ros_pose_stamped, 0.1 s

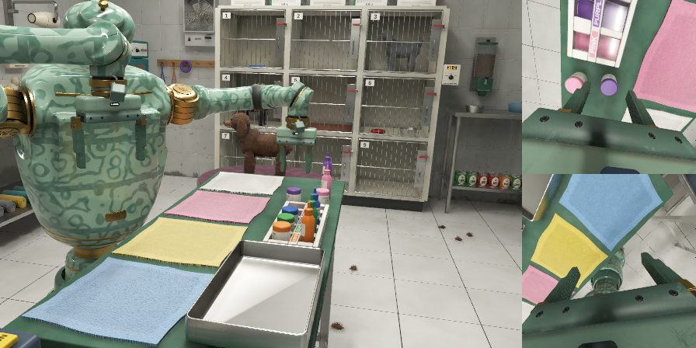R 453 -131 237, 0 0 -100, 0 -100 0, 110. L 383 461 122, 2 -1 -100, -82 -58 -1, 64. Base. Camera 1302 -501 430, -72 65 -24, 66 75 3
right_pose: {position: {x: 0.4527, y: -0.1312, z: 0.2368}, orientation: {x: -1.000, y: 0.000, z: 0.001, w: 0.000}}
right_gripper: {position: 0.1100}
left_pose: {position: {x: 0.3830, y: 0.4613, z: 0.1222}, orientation: {x: 0.888, y: -0.460, z: 0.010, w: 0.002}}
left_gripper: {position: 0.0641}
base: {forward: 0.0000, left: 0.0000, turn_left: 0.000}

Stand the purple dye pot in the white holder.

right_pose: {position: {x: 0.4530, y: -0.1312, z: 0.2367}, orientation: {x: -1.000, y: 0.000, z: 0.000, w: 0.000}}
left_pose: {position: {x: 0.3685, y: 0.4731, z: 0.1074}, orientation: {x: 0.888, y: -0.460, z: 0.008, w: 0.002}}
base: {forward: 0.0001, left: 0.0001, turn_left: 0.000}
